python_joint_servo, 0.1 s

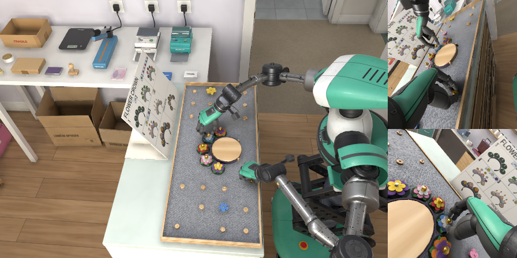R joints 81 34 -59 100 53 -81 36, 593 -62 48, 0 0 -100, 94 35 0, 19, tips 15 30 125, 24 65 126, 6 63 126, -10 41 60, -22 40 55. L joints 107 79 -93 138 85 -54 12, 406 149 23, -1 0 -100, -66 75 1, 7, tips 14 -35 124, 24 -57 126, 6 -57 125, -10 -40 64, -21 -39 57. Torso joints 178. Base. Camera 515 883 1190, 10 -64 -76, -99 -9 -5
right.servo_j([1.419, 0.589, -1.033, 1.745, 0.926, -1.413, 0.625])
right.gripper.move(0.019)
right.move_thumb(0.015, 0.030, 0.125)
right.move_index(0.024, 0.065, 0.126)
right.move_middle(0.006, 0.063, 0.126)
right.move_ring(-0.010, 0.041, 0.060)
right.move_little(-0.022, 0.040, 0.055)
left.servo_j([1.859, 1.381, -1.618, 2.404, 1.485, -0.949, 0.208])
left.gripper.move(0.007)
left.move_thumb(0.014, -0.035, 0.124)
left.move_index(0.024, -0.057, 0.126)
left.move_middle(0.006, -0.057, 0.125)
left.move_ring(-0.010, -0.040, 0.064)
left.move_little(-0.021, -0.039, 0.057)
torso.move(0.178)
base.move(0.000, 0.000, 0.000)

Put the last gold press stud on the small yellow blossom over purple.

right.servo_j([1.428, 0.587, -1.027, 1.747, 0.933, -1.425, 0.625])
right.move_index(0.024, 0.064, 0.126)
right.move_middle(0.007, 0.064, 0.125)
right.move_ring(-0.010, 0.039, 0.064)
right.move_little(-0.021, 0.039, 0.058)
left.servo_j([1.870, 1.381, -1.604, 2.402, 1.506, -0.964, 0.205])
left.gripper.move(0.000)
left.move_thumb(0.016, -0.046, 0.121)
left.move_index(0.023, -0.051, 0.124)
left.move_middle(0.006, -0.054, 0.124)
left.move_ring(-0.010, -0.040, 0.061)
left.move_little(-0.020, -0.040, 0.054)
